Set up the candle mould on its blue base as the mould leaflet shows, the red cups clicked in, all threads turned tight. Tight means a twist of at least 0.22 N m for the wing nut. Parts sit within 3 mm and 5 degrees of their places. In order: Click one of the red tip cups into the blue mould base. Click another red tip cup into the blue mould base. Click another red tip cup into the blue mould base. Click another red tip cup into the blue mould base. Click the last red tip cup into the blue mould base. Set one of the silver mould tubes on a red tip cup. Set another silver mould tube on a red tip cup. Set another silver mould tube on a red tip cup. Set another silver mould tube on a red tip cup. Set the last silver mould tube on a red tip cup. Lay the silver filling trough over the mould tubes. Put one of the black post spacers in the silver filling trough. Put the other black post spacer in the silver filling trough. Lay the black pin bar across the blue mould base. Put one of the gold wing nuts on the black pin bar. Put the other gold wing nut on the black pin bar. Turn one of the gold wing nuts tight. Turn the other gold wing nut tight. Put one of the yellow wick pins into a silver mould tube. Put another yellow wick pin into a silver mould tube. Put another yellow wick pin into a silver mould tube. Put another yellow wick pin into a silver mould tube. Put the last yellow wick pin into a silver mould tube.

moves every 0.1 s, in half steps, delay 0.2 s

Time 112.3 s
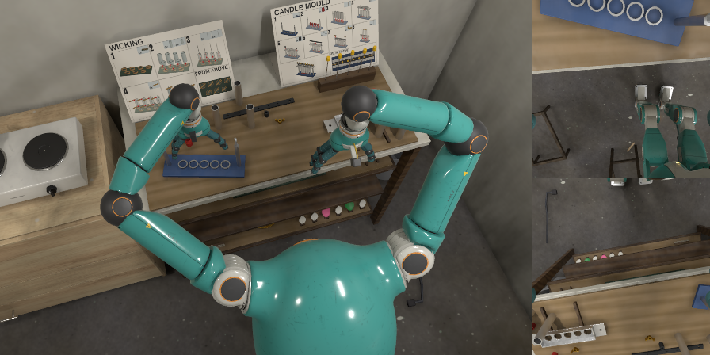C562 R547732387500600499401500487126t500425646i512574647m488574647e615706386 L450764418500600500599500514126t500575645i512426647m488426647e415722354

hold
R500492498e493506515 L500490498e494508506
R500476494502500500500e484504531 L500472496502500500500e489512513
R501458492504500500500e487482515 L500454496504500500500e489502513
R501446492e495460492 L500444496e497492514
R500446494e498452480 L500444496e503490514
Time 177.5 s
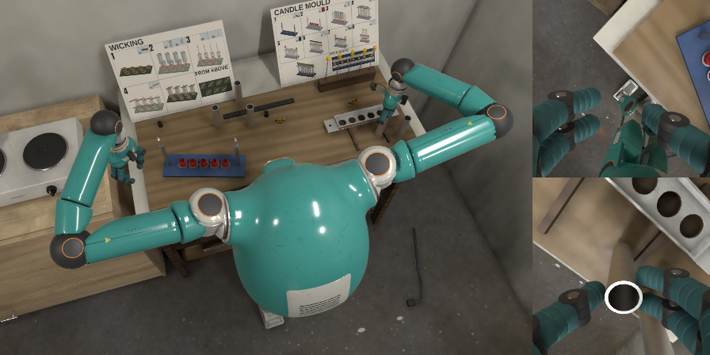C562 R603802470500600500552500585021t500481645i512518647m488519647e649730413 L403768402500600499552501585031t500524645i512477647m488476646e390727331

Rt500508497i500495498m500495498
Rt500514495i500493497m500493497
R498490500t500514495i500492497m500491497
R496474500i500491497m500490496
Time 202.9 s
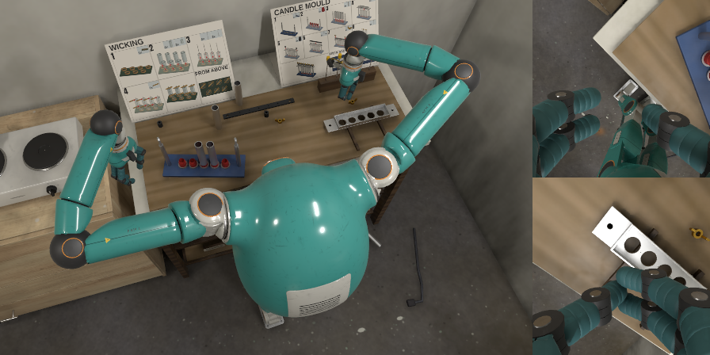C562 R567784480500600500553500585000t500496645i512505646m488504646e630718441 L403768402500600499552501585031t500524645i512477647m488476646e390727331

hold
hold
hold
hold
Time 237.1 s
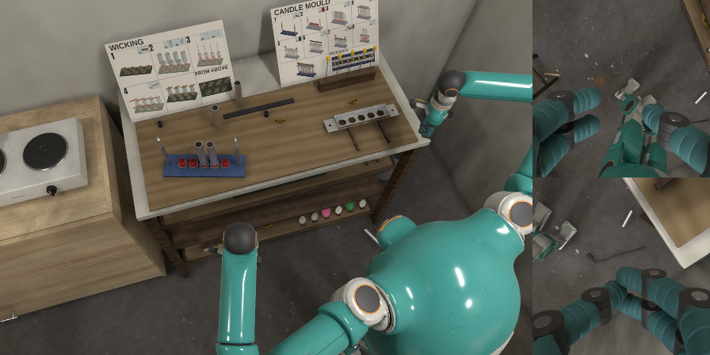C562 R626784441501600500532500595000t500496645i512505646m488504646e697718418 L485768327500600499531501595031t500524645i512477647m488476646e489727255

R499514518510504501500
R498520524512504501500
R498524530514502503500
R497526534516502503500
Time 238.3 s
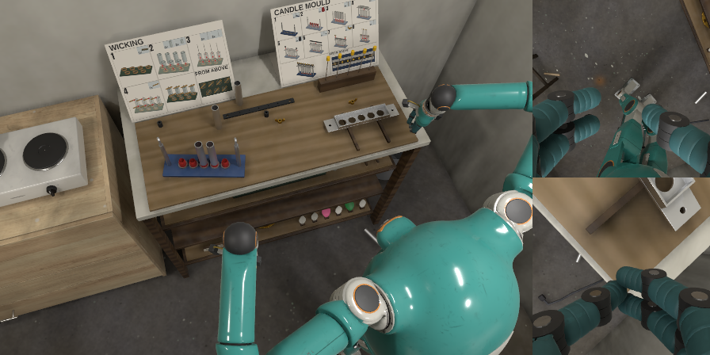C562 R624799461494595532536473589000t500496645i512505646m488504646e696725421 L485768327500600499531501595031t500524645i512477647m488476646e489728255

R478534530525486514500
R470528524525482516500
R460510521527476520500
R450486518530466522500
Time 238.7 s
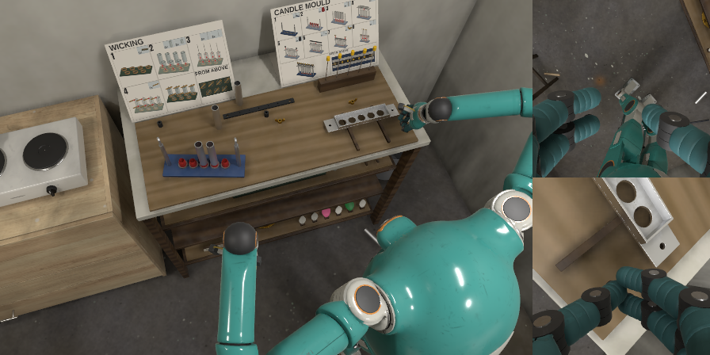C562 R618808470480585550532458585000t500496645i512505646m488504646e697731423 L485768327500600499531501595031t500524645i512477647m488476646e489728255

R445468512534460523500
R444458500536456523500
R445458484535450519500
R448460470533446515500
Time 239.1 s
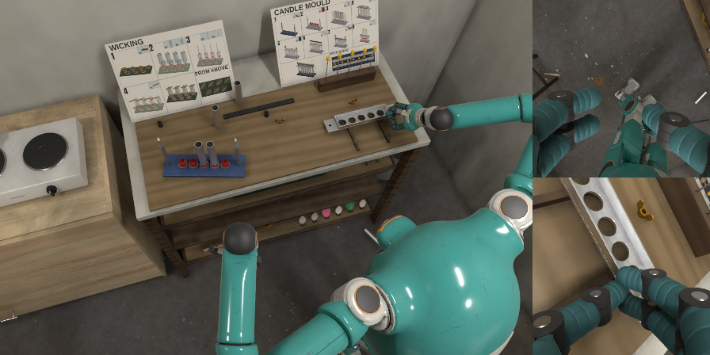C562 R608805473457569558520445581000t500496645i512505646m488504646e699734422 L485768327500600499531501595031t500524645i512477647m488476646e489728255

R455466456531446512500
R462476441531444508500e517506487
R471486430530442502500
R482496420528440496500
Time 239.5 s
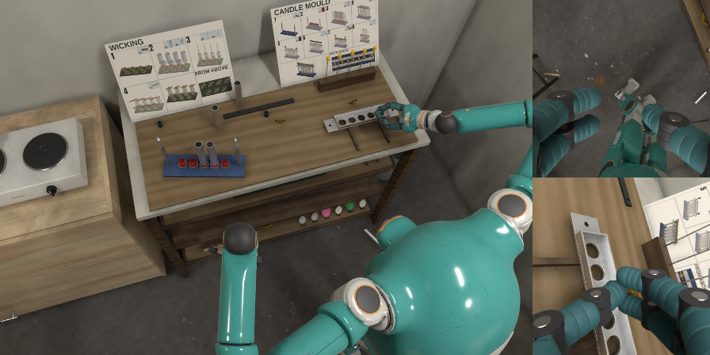C562 R596796467429549550498428569000t500496645i512505646m488504646e704737420 L485768327500600499531501595031t500524645i512477647m488476646e489728255

R495514415525440492500
R507522414525442488500
R518534417523444482500e513500487
R530544420522446478500e515498487
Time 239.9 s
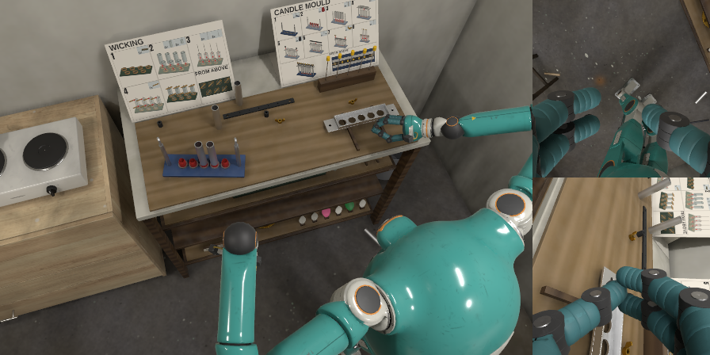C562 R592795449413542523471416546000t500496645i512505646m488504646e708738417 L485768327500600499531501595031t500524645i512477647m488476646e489728255

R544554425522448472500e511500487
R553558434522450470500e511498487
R564560449521454467500e513500489
R572562457521458466500e511502489
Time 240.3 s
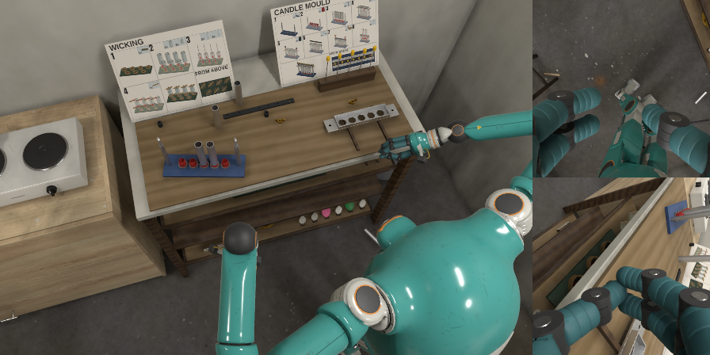C562 R600806429418557494442419510000t500496645i512505646m488504646e711738413 L485768327500600499531501595031t500524645i512477647m488476646e489728255

R577560468521462464500e509498489
R578556480519464463500e511498491
R581552490519468463500e509502491
R580544498519472463500
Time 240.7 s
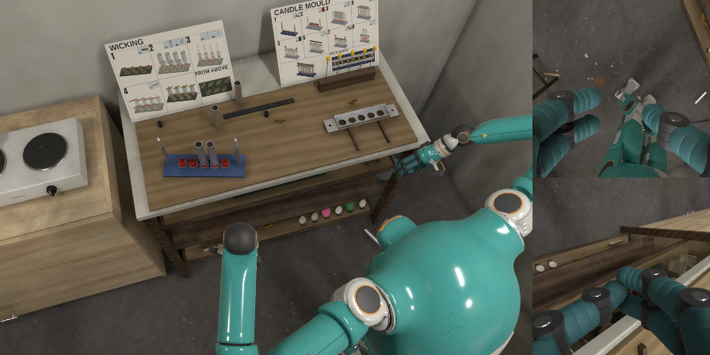C562 R614818421436575482427434481000t500496645i512505646m488504646e714737411 L485768327500600499531501595031t500524645i512477647m488476646e489728255

R578538504519476463500
R575532510519480465500
R571526514516482469500
R565520515516484471500
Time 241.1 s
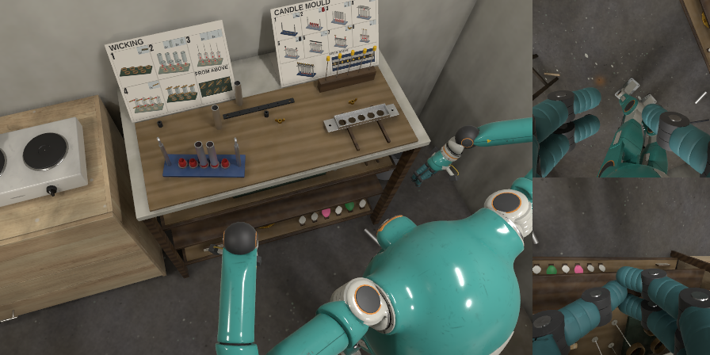C562 R633829420463591483420459456000t500496645i512505646m488504646e715737409 L485768327500600499531501595031t500524645i512477647m488476646e489728255

R557514516514488473500
R549510516514490477500
R543508517512492481500
R537504515509494485500
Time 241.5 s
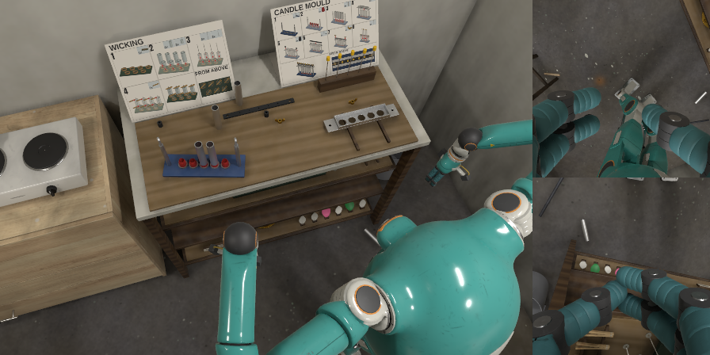C562 R648833423485598491419483443000t500496645i512505646m488504646e716736407 L485768327500600499531501595031t500524645i512477647m488476646e489728255

R527502512507496487500
R519502508507496490500
R510500505504498494500
hold
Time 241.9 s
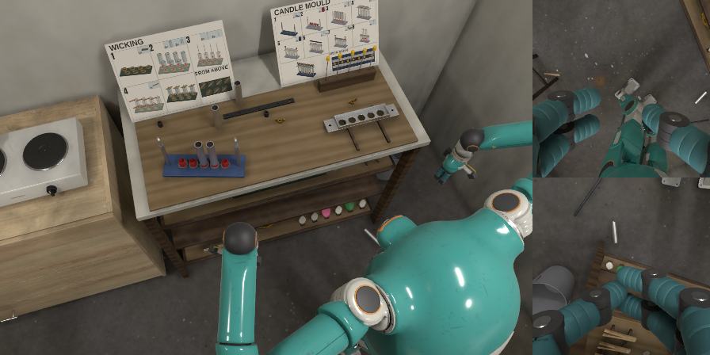C562 R656834427497600498421497438000t500496645i512505646m488504646e717736406 L485768327500600499531501595031t500524645i512477647m488476646e489728255

R500500500
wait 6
R500502500 L500502500
R500510498498500500500 L500510502
R500518498e498516506 L498518502498500500500e506502502
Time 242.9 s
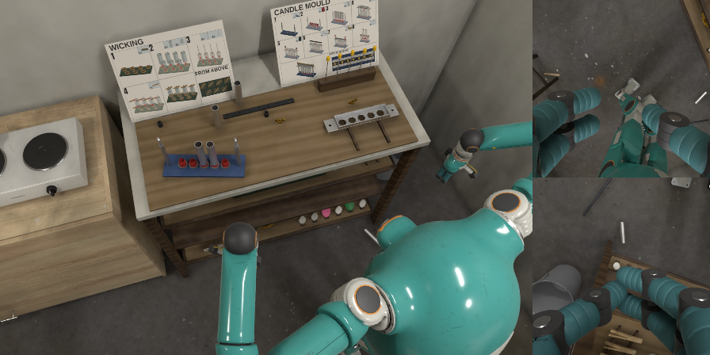C562 R657834427500600500422500438000t500496645i512505646m488504646e717736406 L485768327500600499531501595031t500524645i512477647m488476646e489728255

R502524498e498522506 L498524502e510508503
R502530498498500498500e496524506 L500530502498500498500e512520503
R500530502e494522506 L500530500e514526499
R500540500e491526507 L500540498e516530501
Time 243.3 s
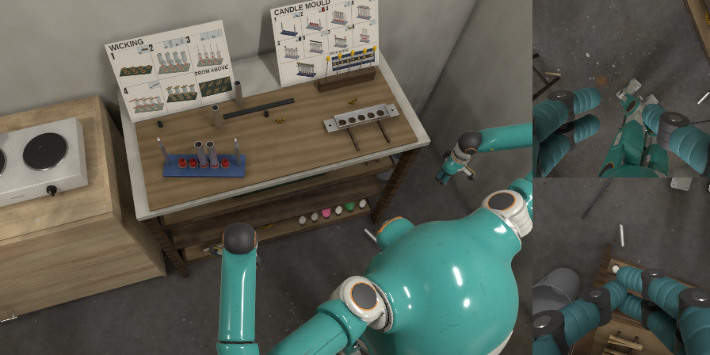C562 R658839427500600498422499438000t500496645i512505646m488504646e717739407 L485772328500600498531502595031t500524645i512477647m488476646e490729256

R500542500e492526505 L500540500e520528498
R500548500e491532507 L502548500e520530500
R500548500e491530507 L500548500500500500500e518532499
R500540500e492526503 L500542498e516532499
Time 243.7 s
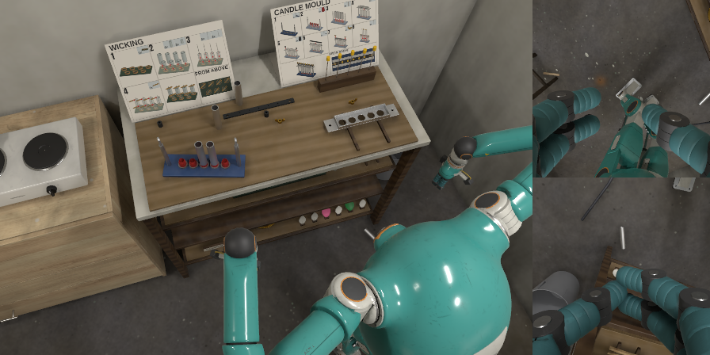C562 R658847427501600498422500438000t500496645i512505646m488504646e715745409 L485781328501600498531502595031t500524645i512477647m488476646e493735256

R500536500e492524501 L500536498e516532499
R498534502e492524501 L500534498e514534501
R500538500e492526501 L500538500e514534501
R500542500e490528503 L500542500e514534501
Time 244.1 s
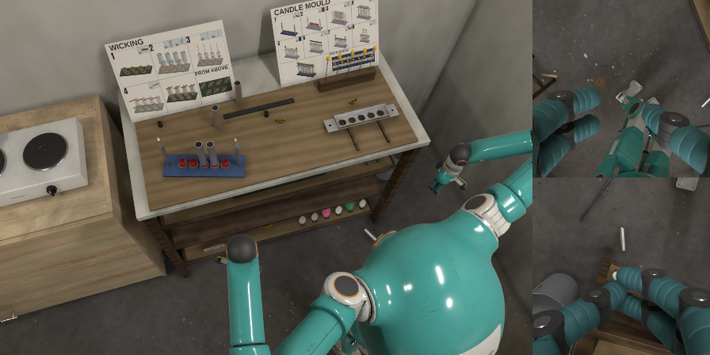C562 R658856427501600499422500438000t500496645i512505646m488504646e713751410 L485790328501600498531502595031t500524645i512477647m488476646e497742256

R500544500e488526505 L500544500e514536501
R502542502e484520505 L500542500e512538499
R500542502e479516508 L500542500e512538499
R500542502502500500500e473510510 L500542500e508542499
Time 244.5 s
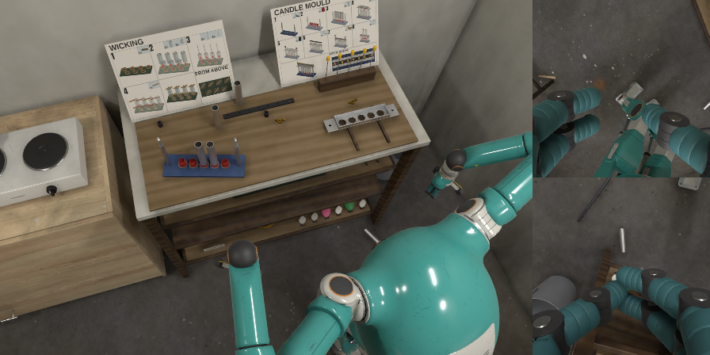C562 R658866427501600499422500438000t500496645i512505646m488504646e711757411 L485799328501600498531502595031t500524645i512477647m488476646e500749256

R500544500e467506513 L500544500e502550498
R502544502e461504517 L500546500e498554498
R502542502e455500517 L500542500e496554498
R500542502e446500520 L500542500500500500500e494558498
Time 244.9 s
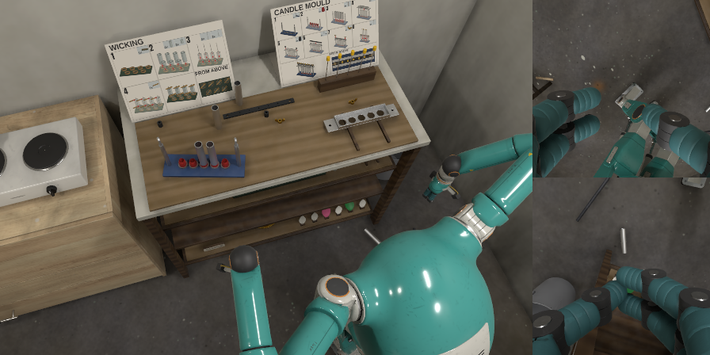C562 R658875427501600499422500438000t500496645i512505646m488504646e705760414 L485808328501600498531502595031t500524645i512477647m488476646e501759256

R496542500e438500523 L500542500e492560499
R496546498498498500500e444512526 L500544500e492560499
R498548496e462526521 L500544500e492560499
R500550496496500500500e482540519 L500544500e490562501
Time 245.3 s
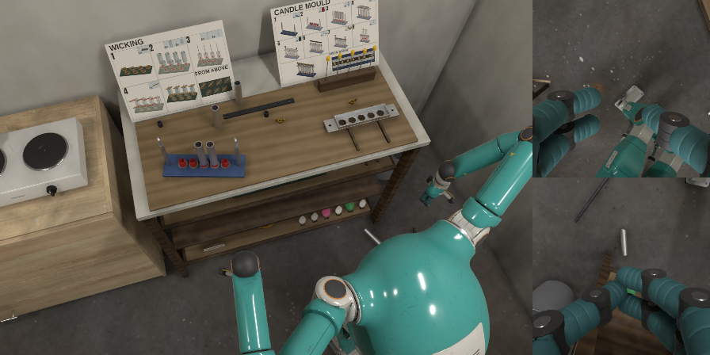C562 R658884428501600500421501438000t500496645i512505646m488504646e693761418 L485818328500600498531502595031t500524645i512477647m488476646e500771256

R500550496496500500500e491544515 L500542500e490560501
R500548496496500498500e491544513 L500540500e490560503
R502550496496500498500e491546515 L500542500e490564503
R502548498496500498500e491546515 L500542502e490566503
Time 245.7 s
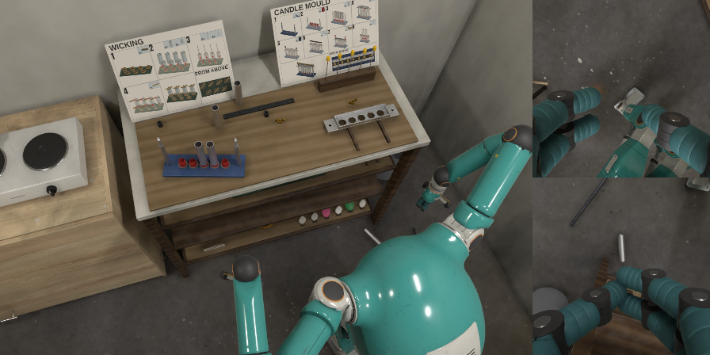C562 R658895427501600497422499437000t500496645i512505646m488504646e688768422 L485827328500600498531502595031t500524645i512477647m488476646e498784256

R502550498494500498500e493550515 L500544502e488566505
R500554498494500498500e495552518 L500544500e488570505
R500556498496500498500e492554519 L500544500e487572507
R502554498496500498500e491552517 L500542500e487572509
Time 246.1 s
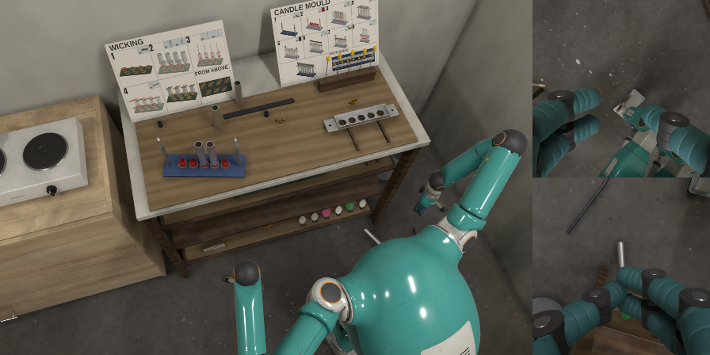C562 R658906426503600494422499437000t500496645i512505646m488504646e686779425 L485837328500600498531502595031t500524645i512477647m488476646e496798257

R502556496494500498500e490554519 L498544500e485576509
R502554498494500498500e488552519 L498544500e485574511
R500550498496500498500e489548517 L500540502500500500500e487568511
R500550498496500498500e489550517 L500538502e487564513
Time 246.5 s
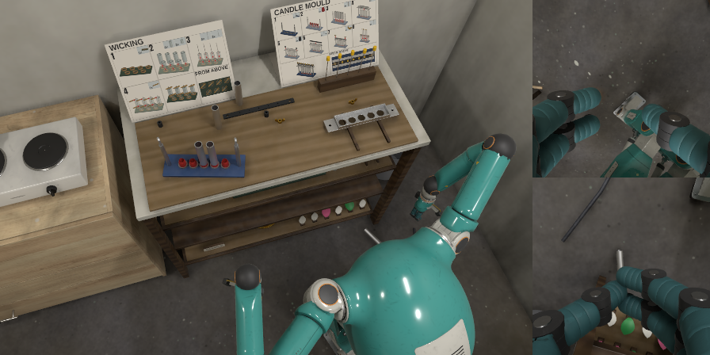C562 R659918425505599490422498438000t500496645i512505646m488504646e684790429 L485846328500600498531501595031t500524645i512477647m488476646e493814259

R500552498496500498500e488550519 L500540504e487562513
R500554500496500498500e490554519 L498546506498500500500e489554513
R500550500496500498500e491550517 L495548508496500498500e491546513
R502548500496500498500e491548515 L495548510496500498500e491540513
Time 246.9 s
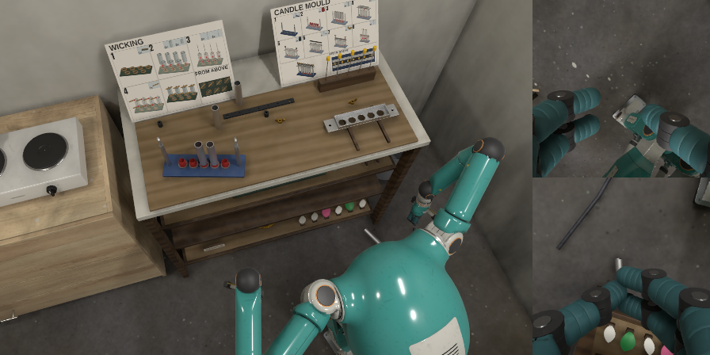C562 R659929425507599487422497438000t500496645i512505646m488504646e682801433 L485855328500600499531501595031t500524645i512477647m488476646e490829262

R500546500496500498500e491546515 L495546510496500498500e493538513
R500542500496500498500e487542513 L495542510496500498500e493538513
R500534500e477530510 L495534508e491538515
R500526500498500500500e479522506 L498526506498500500500e493532511
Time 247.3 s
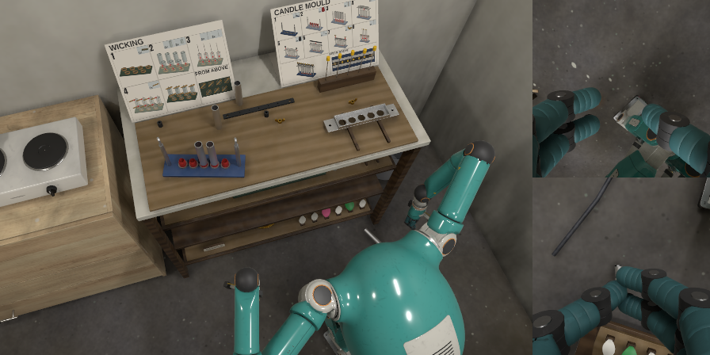C562 R659940425509598484422497438000t500496645i512505646m488504646e680812437 L484865330502600496531503595031t500524645i512477647m488476646e488838265

R500518500e492516505 L498518502e497520508
R500510500e500512502 L500510502
R500504500
L500502500
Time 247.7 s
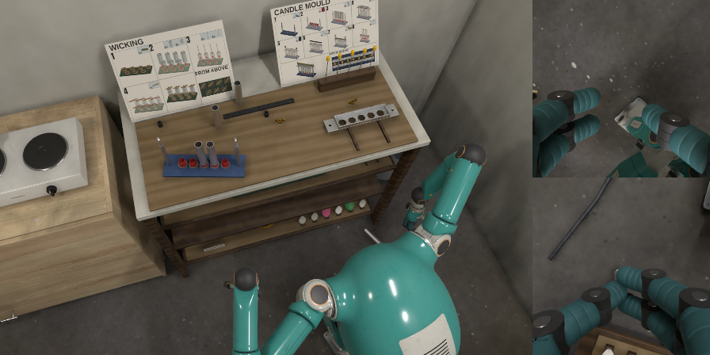C562 R659946425509598482422496438000t500496645i512505646m488504646e676817439 L483871331502600494531505595031t500524645i512477647m488476646e487845267

hold
hold
hold
hold
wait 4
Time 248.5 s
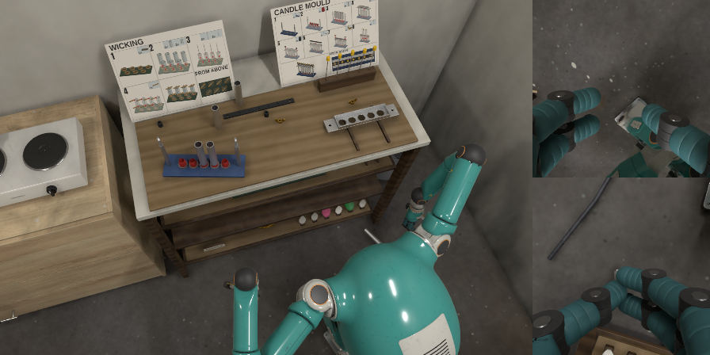C562 R659946425509598482422496438000t500496645i512505646m488504646e676817439 L483872331502600494531505595031t500524645i512477647m488476646e487845267

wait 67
R500518500e528528504
R498538502502500500500t500495500i500505500m500505500
R498554504504500502500t500483501i500517501m500517501
R496562506506500502500t500478501i500523501m500523501
R493572508508500505500t500478500i500521500m500522500
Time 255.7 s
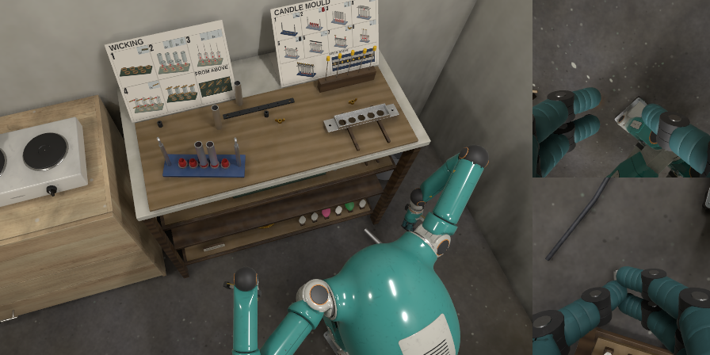C562 R659950425509598482422496438000t500495645i512505646m488505646e682824440 L483872331502600494531505595031t500524645i512477647m488476646e487845267

R491580509508500505500
R491586513510500505500
R487590515510500505500i500503500
R483594515510500505500e526638450
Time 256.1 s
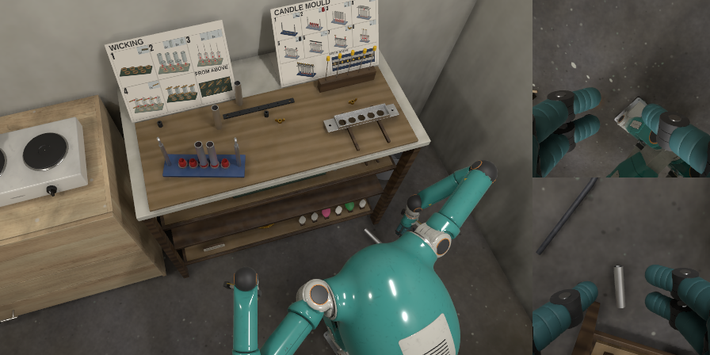C562 R657966426506599487422497437039t500472646i512527647m488527647e702850435 L483872331502600494531505595031t500524645i512477647m488476646e487845267

R481598517510500505500e505620460
R481598519510500505500e491610465
R479598518508500505500e482600469
R478596520508500505500e474590474
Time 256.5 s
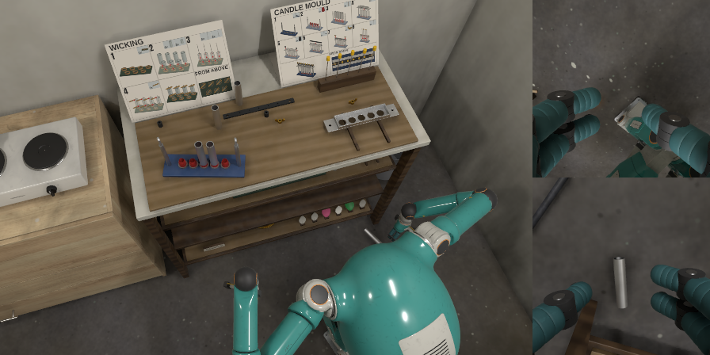C562 R654986430503600493422498437044t500469645i512530646m488530646e710881424 L483871331502600494531505595031t500524645i512477647m488476646e487845267

R478592522510500505500e470582476
R478586522510502505500e466574479
R478580522508502505500
R478574522508500505500
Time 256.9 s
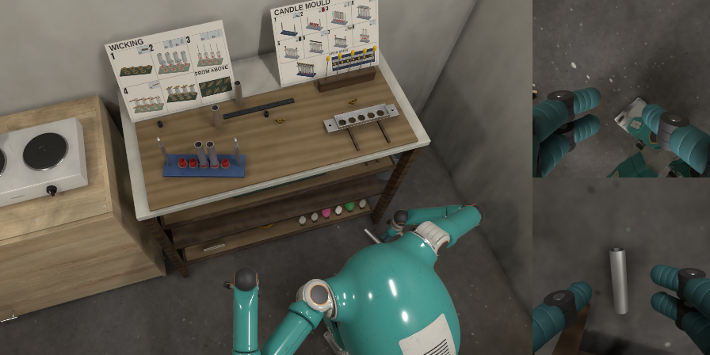C562 R649999434500600499422499437044t500469645i512530646m488530646e704902418 L483872331502600494531505595031t500524645i512477647m488476646e487845267

R481566519506500502500
R485554515506500502500
R489542513
R493524508
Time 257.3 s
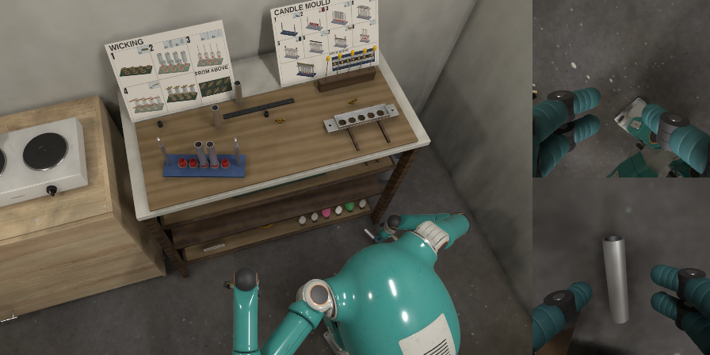C562 R645999439497600503422500437044t500469645i512530646m488530646e696915414 L483872331502600494531505595031t500524645i512477647m488476646e487845267

R496510504502500500500
R500502500
hold
hold
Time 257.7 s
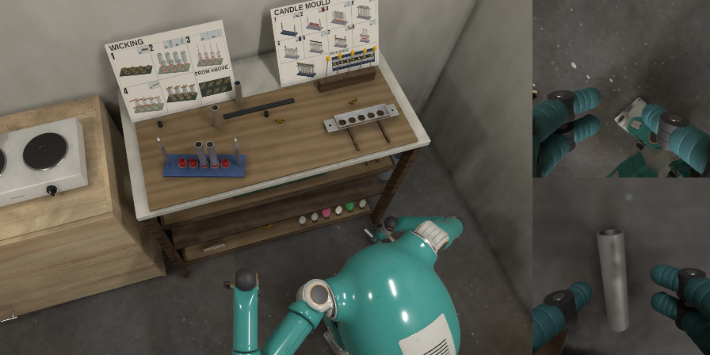C562 R643999441496600505422500437044t500469645i512530646m488530646e692919413 L483872331502600494531505595031t500524645i512477647m488476646e487845267

hold
R506514504500498500500
R510528507
R508538505500498500500e480514504
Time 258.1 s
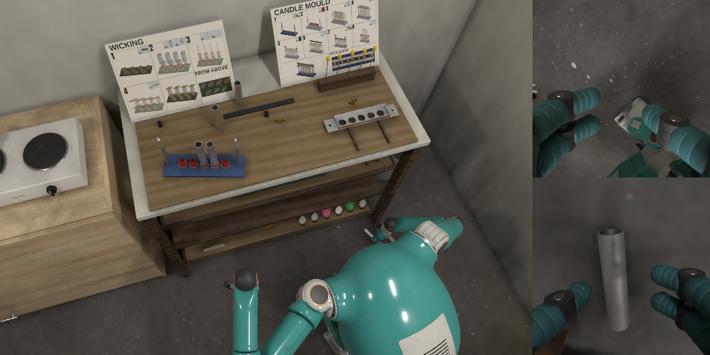C562 R643999441496600506422500437044t500469645i512530646m488530646e692919413 L483872331502600494531505595031t500524645i512477647m488476646e487845267

R506542502
R504542502
R500538500
R500528500
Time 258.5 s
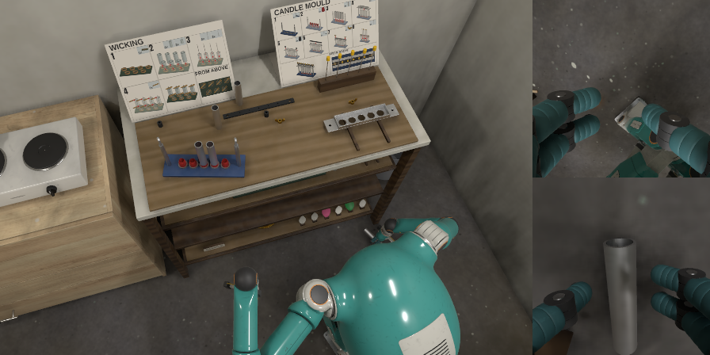C562 R645999442496600506423500436044t500469645i512530646m488530646e688922414 L483872331502600494531505595031t500524645i512477647m488476646e487845267

R500518500
hold
hold
R500502500
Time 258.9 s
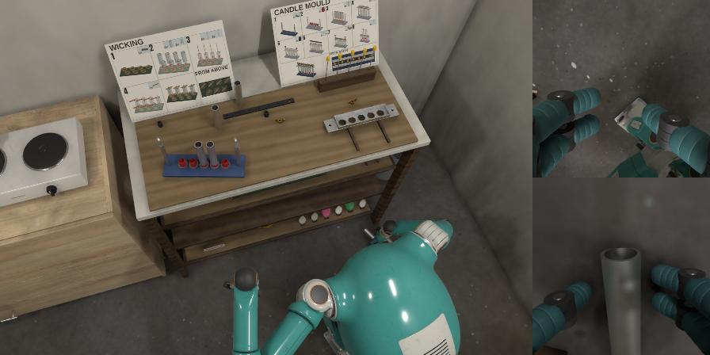C562 R645999442496600506423500436044t500469645i512530646m488530646e683926413 L483872331502600494531505595031t500524645i512477647m488476646e487845267

hold
Rt500504500i500497500m500496500
Ri500496500
Rt500504500m500496500
Rt500504500i500496500m500496500
Rt500504500i500496500m500496500
Rt500504500i500496500m500496500
